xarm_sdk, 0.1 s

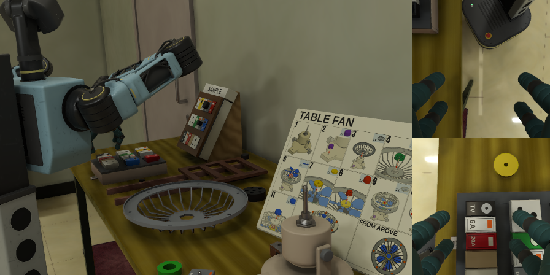R 333 72 103, 24 39 -89, 86 -51 0, 67, tips 19 -41 131, 19 41 131, -19 41 131, -19 -41 131. L 293 287 150, -13 -23 -97, -87 50 0, 78, tips 19 47 131, 19 -47 131, -19 -47 131, -19 47 131. Base. Camera -727 -1148 481, 78 58 -23, 59 -81 -6
right.set_servo_cartesian([333.5, 72.2, 102.9, 179.8, -27.2, 59.3])
right.set_gripper_position(507)
right.move_thumb(18.6, -41.4, 131.3)
right.move_index(18.6, 41.4, 131.0)
right.move_middle(-18.6, 40.8, 131.0)
right.move_ring(-18.6, -40.9, 131.0)
left.set_servo_cartesian([293.2, 286.6, 149.7, -180.0, -15.2, -120.0])
left.set_gripper_position(593)
left.move_thumb(19.0, 47.4, 131.1)
left.move_index(18.6, -46.8, 130.9)
left.move_middle(-18.6, -47.3, 131.0)
left.move_ring(-18.6, 46.9, 131.3)
base.move(0.0, 0.0, 0.0)

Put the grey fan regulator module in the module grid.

right.set_servo_cartesian([333.5, 72.3, 112.7, 179.8, -27.2, 59.3])
right.set_gripper_position(508)
right.move_thumb(18.6, -41.6, 131.3)
right.move_index(18.6, 41.3, 130.9)
right.move_middle(-18.6, 41.1, 130.8)
right.move_ring(-18.6, -41.5, 131.6)
left.set_servo_cartesian([293.2, 286.7, 149.6, -180.0, -15.0, -120.0])
left.set_gripper_position(596)
left.move_thumb(19.0, 47.5, 131.1)
left.move_index(18.6, -47.1, 130.9)
left.move_middle(-18.6, -47.4, 131.1)
left.move_ring(-18.6, 46.3, 131.3)
